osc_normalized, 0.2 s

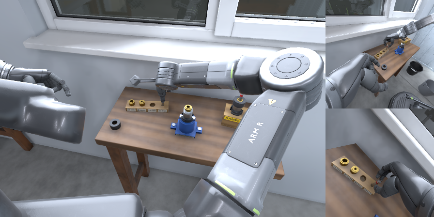R 591 -199 70, 9 0 -100, 100 0 9, 21, tips 15 29 124, 24 65 125, 6 65 125, -10 41 66, -21 39 60. L 481 141 184, -45 -51 -73, -76 66 0, 39, tips 15 -9 124, 15 -84 125, 7 -43 74, -10 -40 66, -21 -39 59. Camera 8 -175 586, 71 -3 -71, -7 -100 -2

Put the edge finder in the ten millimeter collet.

[-0.003, 0.004, -0.027, 0.000, 0.000, 0.000, 0.68, 0.000, 0.010, 0.001, 0.000, -0.018, -0.001, 0.000, -0.016, -0.001, 0.000, 0.000, 0.000, 0.000, 0.000, 0.000, -0.003, 0.001, 0.001, 0.000, 0.000, 0.000, 0.18, 0.000, 0.000, 0.000, 0.000, 0.000, 0.000, 0.000, 0.000, 0.000, 0.000, 0.000, 0.000, 0.000, 0.000, 0.000]
